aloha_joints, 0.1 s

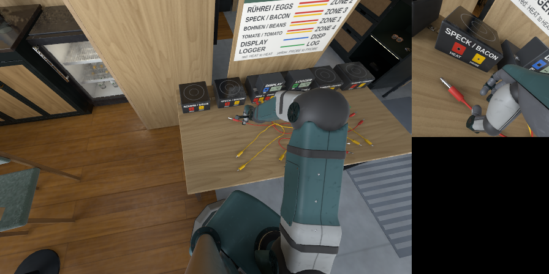R joints -39 49 102 -8 10, 517 397 831, -5 9 -99, 86 52 0, 14, tips 17 27 106, 17 67 108, 6 44 75. Torso joints 646. Base. Head 42 62. Camera -12 216 1579, 35 31 -88, 67 -75 0
[-0.680, 0.849, 1.776, -0.135, 0.174, 0.14, 0.017, 0.027, 0.106, 0.017, 0.067, 0.108, 0.006, 0.044, 0.075, 0.646, 0.000, 0.000, 0.000, 0.730, 1.083]

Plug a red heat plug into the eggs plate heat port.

[-0.700, 0.862, 1.761, -0.133, 0.175, 0.14, 0.017, 0.027, 0.106, 0.017, 0.066, 0.108, 0.006, 0.044, 0.075, 0.646, 0.000, 0.000, 0.000, 0.728, 1.083]
